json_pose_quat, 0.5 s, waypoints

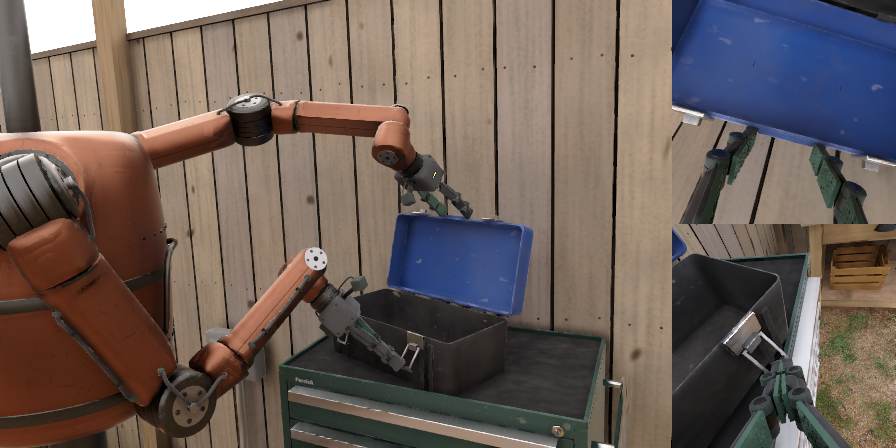R 617 -28 79, 66 -27 -70, -37 -93 0, 0. L 869 190 348, 71 30 -64, -39 92 0, 69. Camera 233 -1045 536, 26 95 -15, 96 -27 -6
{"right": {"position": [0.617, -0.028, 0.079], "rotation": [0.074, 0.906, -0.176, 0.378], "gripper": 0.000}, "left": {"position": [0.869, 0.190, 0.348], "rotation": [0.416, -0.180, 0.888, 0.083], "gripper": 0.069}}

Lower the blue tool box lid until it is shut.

{"right": {"position": [0.627, -0.024, 0.063], "rotation": [0.072, 0.906, -0.175, 0.378]}, "left": {"position": [0.869, 0.189, 0.347], "rotation": [0.415, -0.179, 0.888, 0.082], "gripper": 0.060}}
